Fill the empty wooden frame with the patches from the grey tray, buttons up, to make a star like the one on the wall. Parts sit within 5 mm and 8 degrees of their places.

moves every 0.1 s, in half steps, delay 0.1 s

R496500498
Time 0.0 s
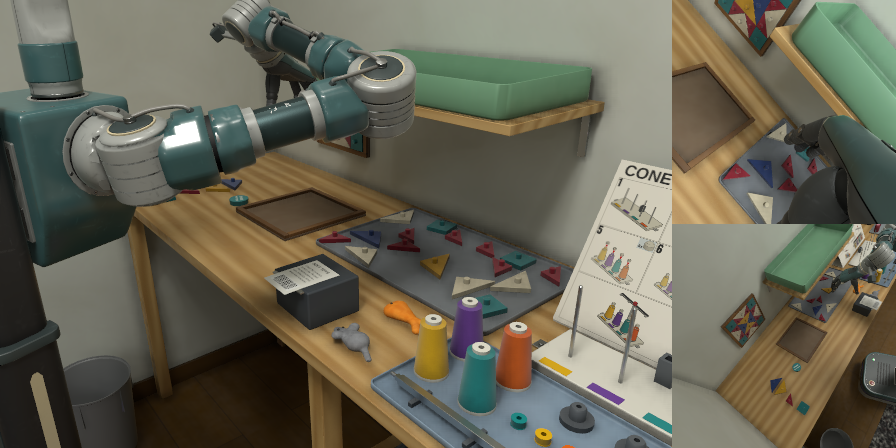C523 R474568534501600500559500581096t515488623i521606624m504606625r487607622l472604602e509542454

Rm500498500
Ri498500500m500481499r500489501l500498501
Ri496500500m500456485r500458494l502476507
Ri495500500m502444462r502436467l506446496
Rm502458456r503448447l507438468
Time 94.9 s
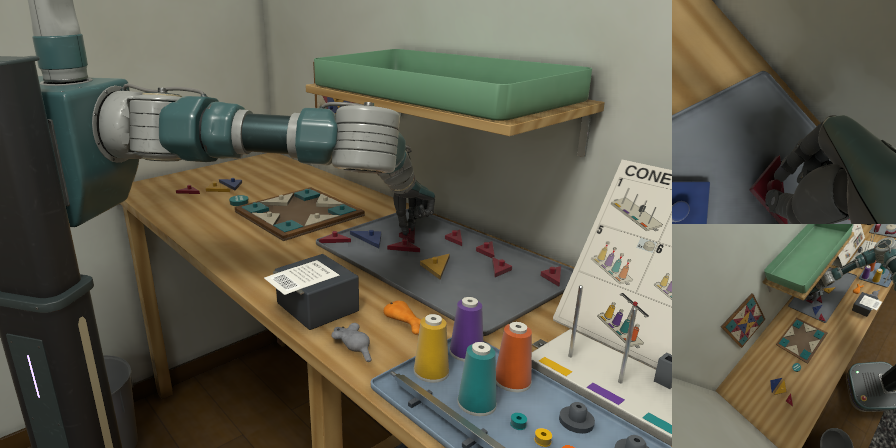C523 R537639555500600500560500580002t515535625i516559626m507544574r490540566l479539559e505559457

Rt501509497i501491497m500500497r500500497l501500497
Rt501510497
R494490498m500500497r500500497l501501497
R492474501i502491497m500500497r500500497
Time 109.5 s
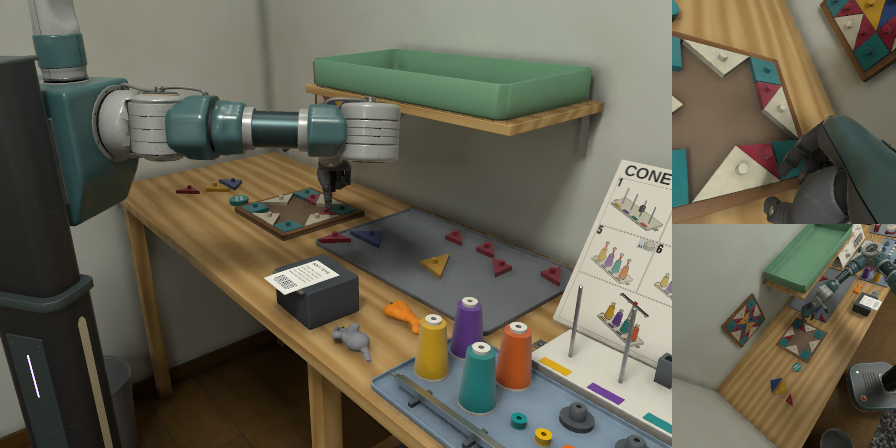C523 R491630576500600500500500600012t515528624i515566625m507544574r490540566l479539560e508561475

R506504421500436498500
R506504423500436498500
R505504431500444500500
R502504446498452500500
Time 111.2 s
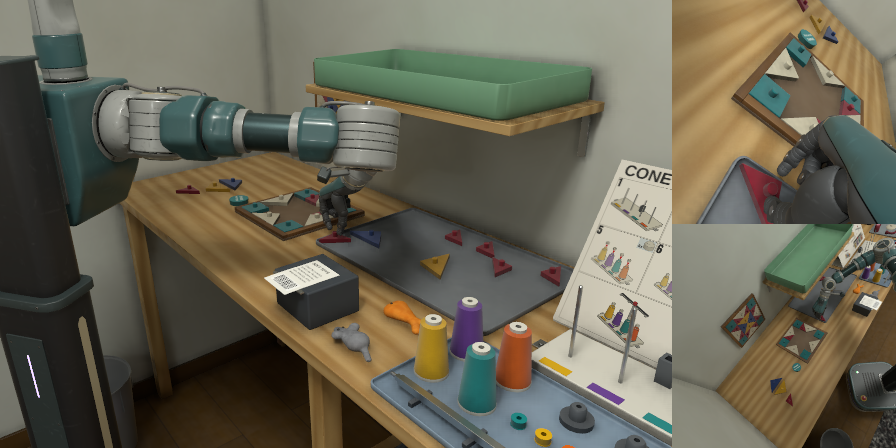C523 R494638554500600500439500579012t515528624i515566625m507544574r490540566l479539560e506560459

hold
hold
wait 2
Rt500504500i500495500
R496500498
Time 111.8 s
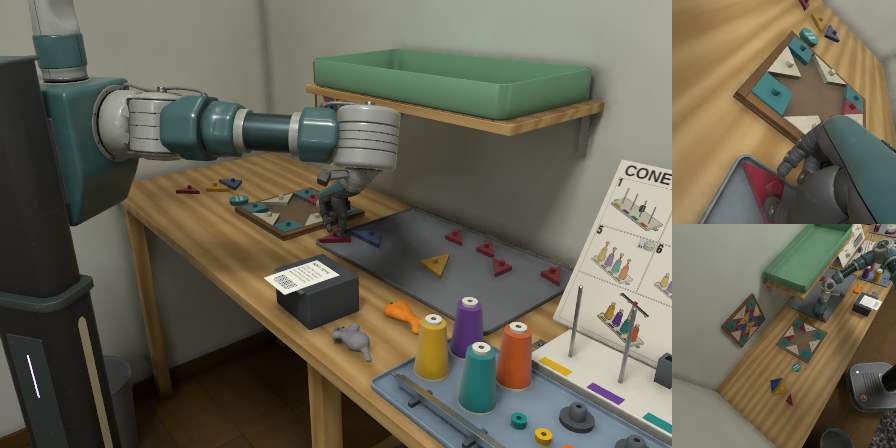C523 R494639554500600500439500579012t515528624i515566625m507544574r490540566l479539560e506560460

Rt500504500i500495500
Rt500504500i501495500
Ri501495500
Rt500504500i501495500
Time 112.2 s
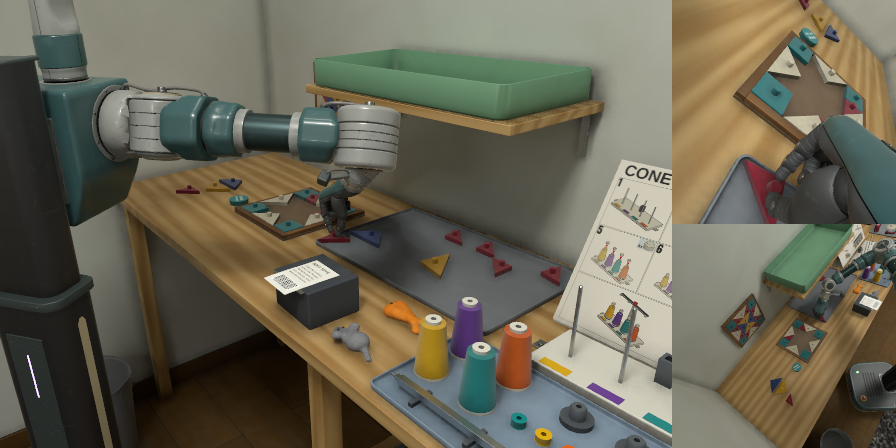C523 R494639554500600500439500579004t515533624i516559626m507544574r490540566l479539560e506560460

Rt500499500i500496500
Rt500503499i500496498
Rt501508498i501492497m500500497r500500497l500500497
Rt501510497
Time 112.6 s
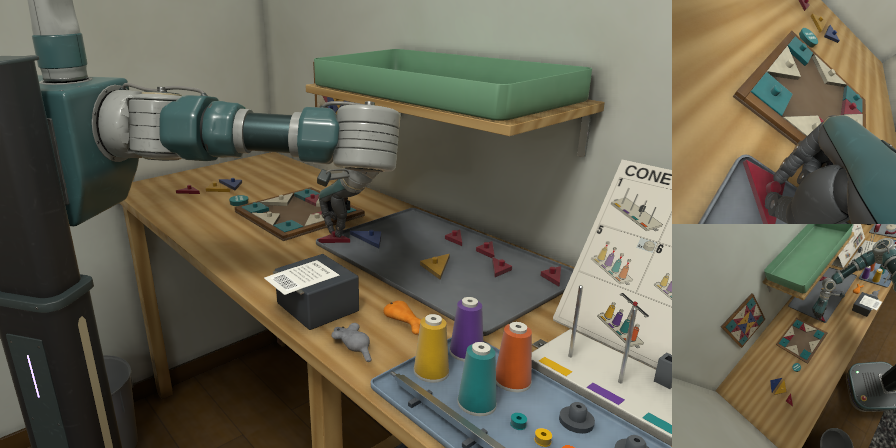C523 R494639554500600501439500579002t515533624i516557625m507544574r490540566l479539560e506560460

R494490500m500500497r500500497l501500497
R492474503i501492497m500500497r500500497l501501498
R479460516m500500497l501501498
R457458537500504500500m500500497r500500497l500500498
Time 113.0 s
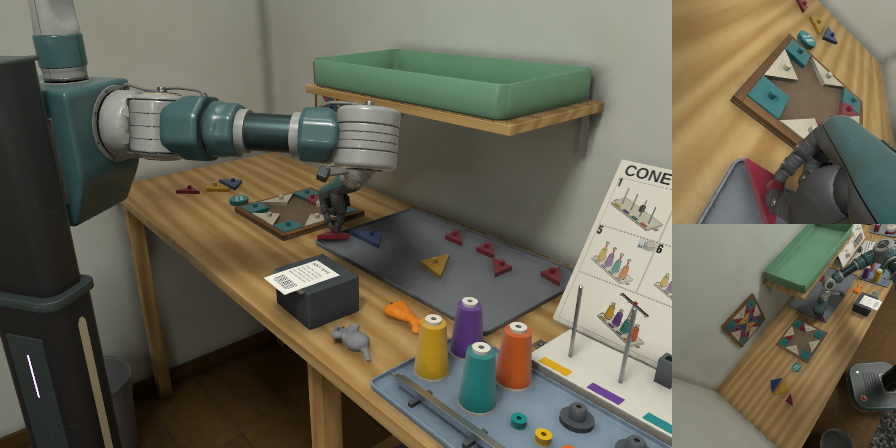C523 R494636555500600500439500579001t516534624i516557625m507544570r490540562l479540556e506559459

R430468563500506500500t500508498m500500497r500500497l500500498
R414482582498508500500e515506591
R404492593500510500500m500500497r500501497l500501498e510506610
R401494595500510500500e504500616
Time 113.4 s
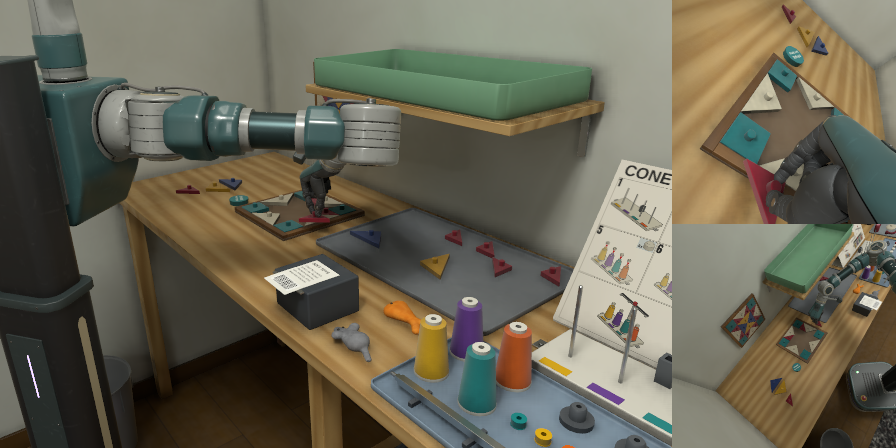C523 R481631568500600500442500582001t515534624i516557625m507544566r490540559l479540554e507560469

R400496591500510500500m500500497l500501498
R404496587500510500500
R413502578502508500500m500501498r500501499
R427506565502508500500
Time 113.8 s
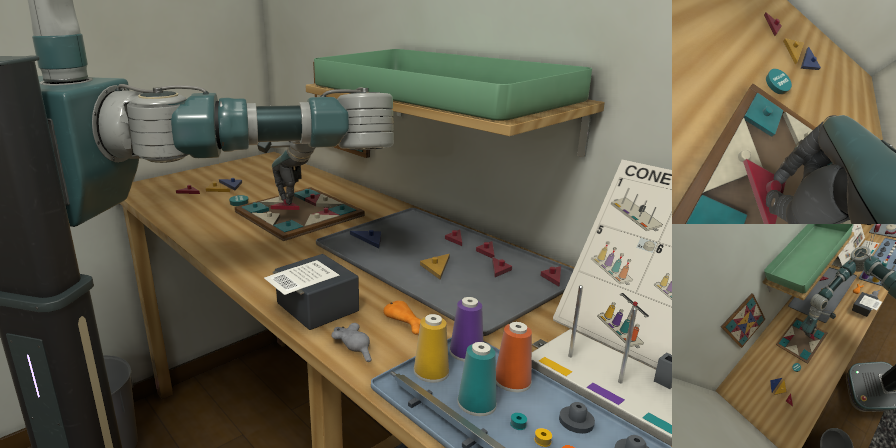C523 R462630587500600499448501585001t515534624i516557625m507544563r490541557l478541551e507560491

R443508550
R460508533500504500500r499502499
R475506518
hold
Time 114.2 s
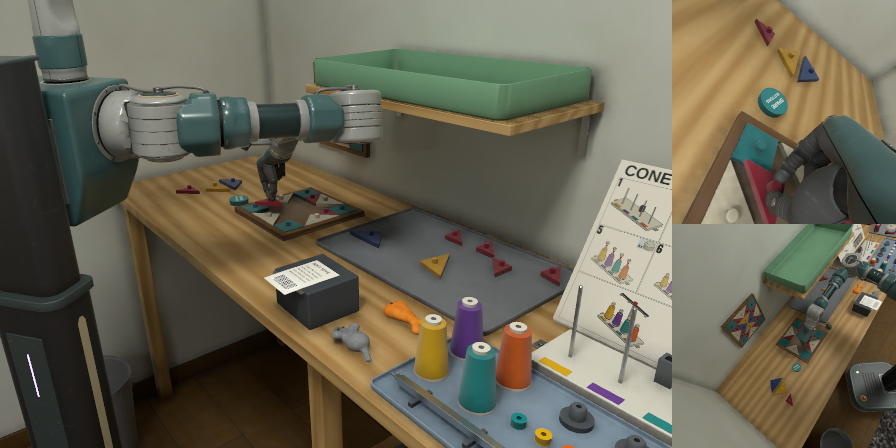C523 R453631597500600499451501587002t515534624i516557625m507545563r490542556l478541551e504561506

hold
hold
R498510498500496500500
R498520498500492500500e498508504
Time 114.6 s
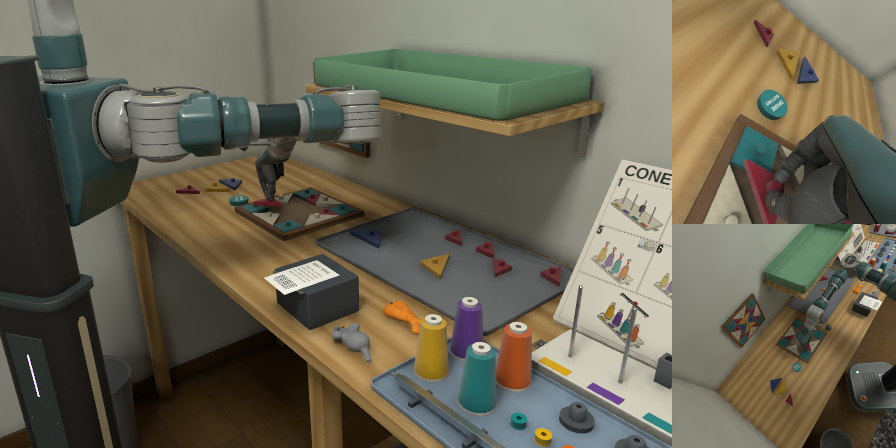C523 R452632598500600500451500587002t515534624i516557625m507545563r490543556l478542551e503561507

R498526498500492500500e497508508
R496524496
R496520496
R494516496
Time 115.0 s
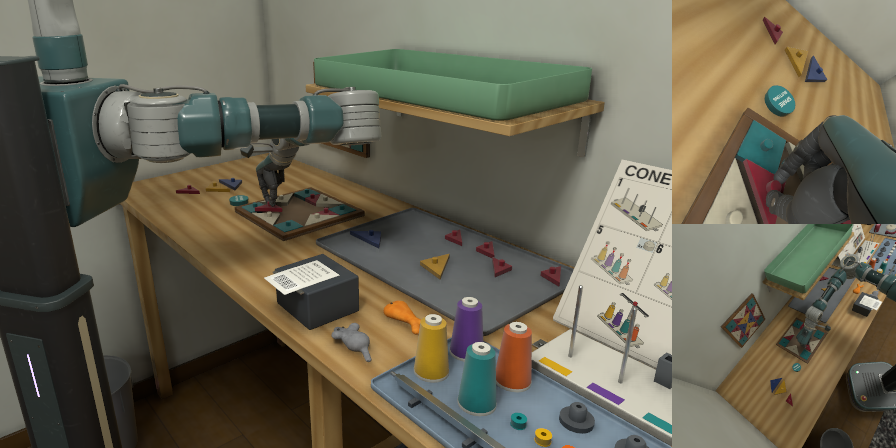C523 R452636598500600500447500585002t515534624i516557625m507545563r490543556l478542551e503562508

R488510495
R482506495
R484504495
R492506497
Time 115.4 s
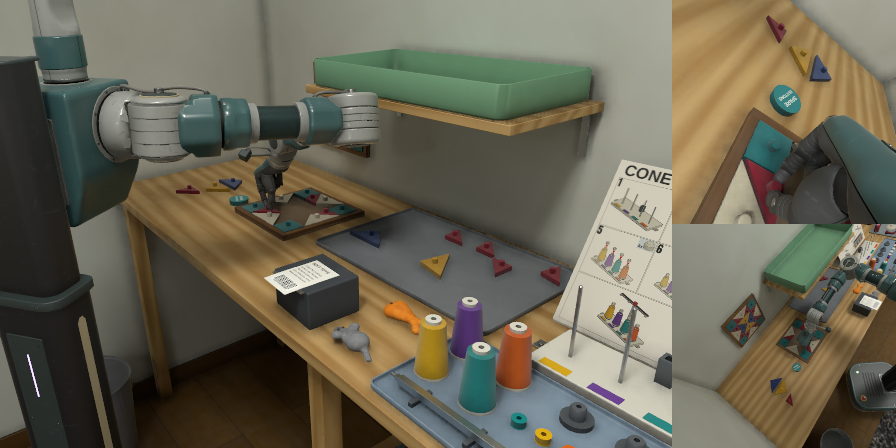C523 R451638597500600500447500585002t515534624i516557625m507545563r490543556l478542551e503563509

R496506496
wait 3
Rt500504499i500496499
Rt501500500i500499500
Rt500499500i500501500
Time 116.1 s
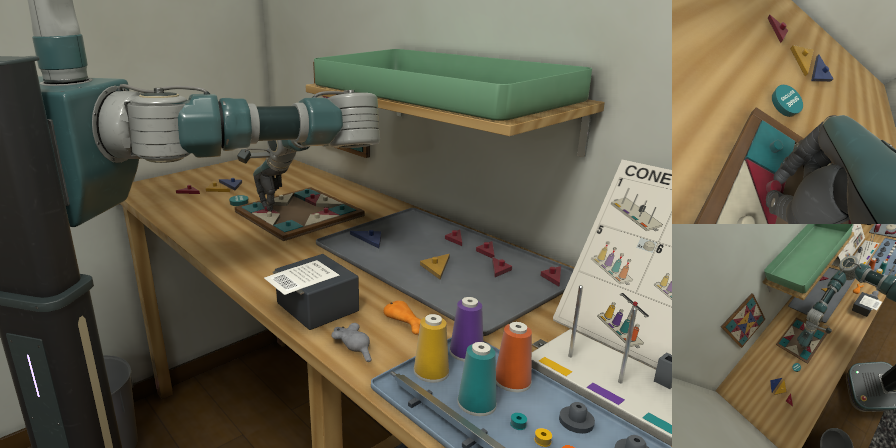C523 R450639597500600500447500585002t515534624i516557625m507545563r490543556l478542551e502563509

Rt500498500i500501500
Rt500498500i500502500
Rt500497500i500503500
Rt500495500i499506500m500499504r500498504l500499502
Rt500497500i499506500r500499504l501498505
Rm499499508r500498507l500499504
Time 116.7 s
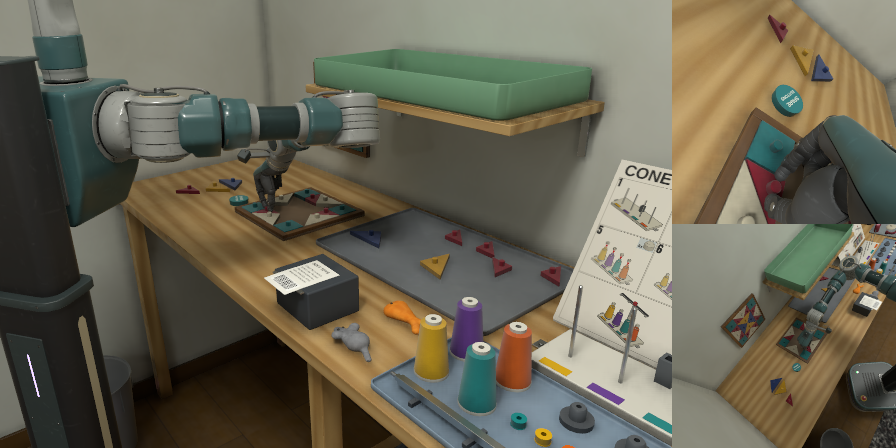C523 R450639597500600500447500585008t515530624i516561625m507545563r490543556l478541552e502563509

Rm499500505
R494492498m500500504r500500503l500500502
R492476501m500500502r500500502
R477460512500498500500m500500502r500500502
